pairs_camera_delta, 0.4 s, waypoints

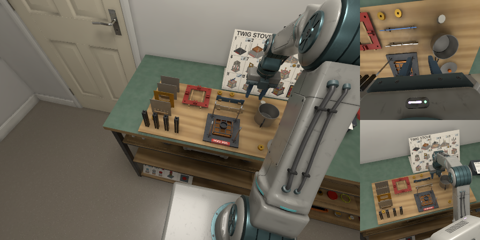R 314 -104 748, 0 58 81, 97 19 -13, 43. Camera 709, 0 -58 -81

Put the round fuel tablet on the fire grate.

position x=+99 y=-12 z=+99 rotation rx=+0.3 ry=+0.2 rz=-0.1
